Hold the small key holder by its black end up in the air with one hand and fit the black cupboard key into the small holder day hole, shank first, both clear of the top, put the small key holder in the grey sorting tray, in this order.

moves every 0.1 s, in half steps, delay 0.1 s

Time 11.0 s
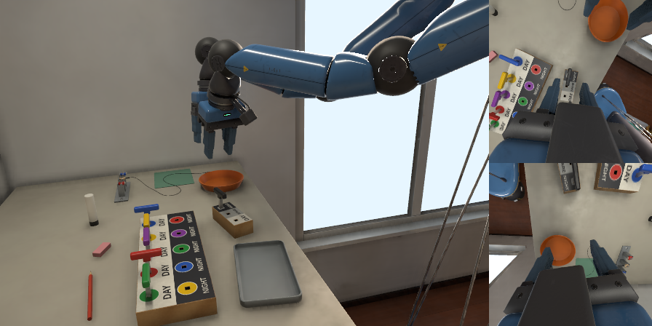C519 R473571498497599489412492452074e551533495 L479569463484595528587500549040e561516413

R500542500e501542498 L502542501e502542501
R500540500e501542498 L500540500e500542500
R500538500e500542500 L500538500e500544500
R500536500e500542500 L500536500e500544500
R501528498e498538499 L500528500e500540500
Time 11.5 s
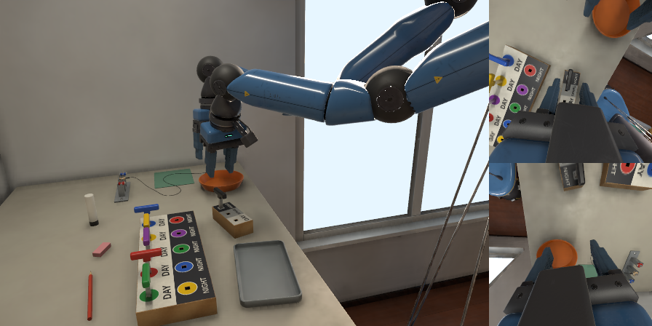C519 R473582498497599489412492452074e551545495 L479580463484595528587500549040e561528413

R501518498e500524500 L500516500e500526500
hold
hold
R502500501 L502512501
L499524502
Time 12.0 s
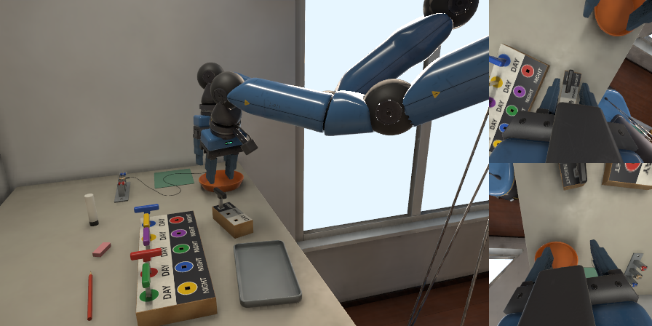C519 R473585498497599489412492452074e551550495 L479584463484595528587500549040e561533413

L497536505
L497544505
L497546505
L497540505
L498526504
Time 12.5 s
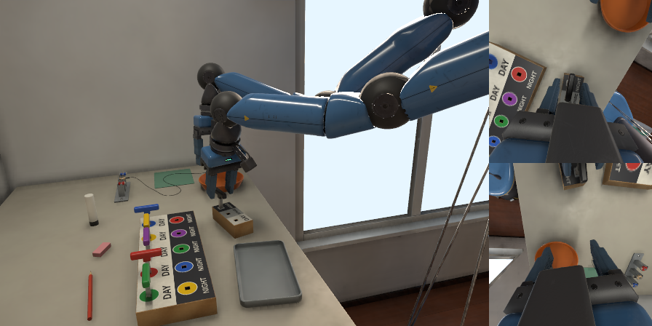C519 R473586498497599489412492452074e551550495 L478595464484595528587500549040e559530414

L499514502
L500504500
hold
hold
hold
